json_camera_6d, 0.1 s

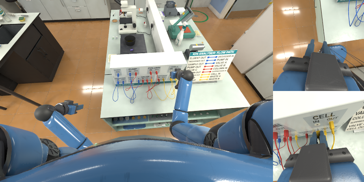R 298 -142 847, -5 -23 97, 100 -7 4, 13. L -386 101 685, 11 1 99, 97 19 -11, 30. Base. Camera 1669, 0 -50 -87
{"right": {"position": [0.298, -0.142, 0.847], "rotation": [-0.055, -0.971, -0.232, 0.997, -0.066, 0.039], "gripper": 0.013}, "left": {"position": [-0.386, 0.101, 0.685], "rotation": [0.195, -0.981, -0.010, 0.975, 0.195, -0.108], "gripper": 0.030}, "base": [0.000, 0.000, 0.000]}

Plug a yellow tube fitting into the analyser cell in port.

{"right": {"position": [0.298, -0.143, 0.848], "rotation": [-0.057, -0.971, -0.233, 0.997, -0.068, 0.038], "gripper": 0.000}, "left": {"position": [-0.386, 0.101, 0.685], "rotation": [0.195, -0.981, -0.011, 0.975, 0.195, -0.109], "gripper": 0.030}, "base": [0.000, 0.000, 0.000]}
